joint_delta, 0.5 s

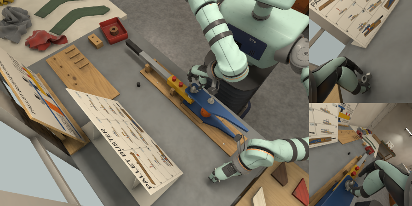R joints 149 24 -111 80 -101 135 -69, 472 -13 1017, 1 -1 -100, -6 -100 1, 21, tips 13 16 104, 12 62 105, 5 36 62. L joints 73 67 -49 93 89 -72 45, 644 252 866, 0 0 -100, -95 32 0, 18, tips 13 -18 104, 13 -61 105, 5 -37 63. Torso joints 142. Base. Camera 898 191 1669, -35 -35 -87, -69 73 -1

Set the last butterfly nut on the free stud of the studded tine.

R500500500500500500500501t500500500i500500500m500500500 L495499499501494505500492t500494500i500505500m500500500 B500500500
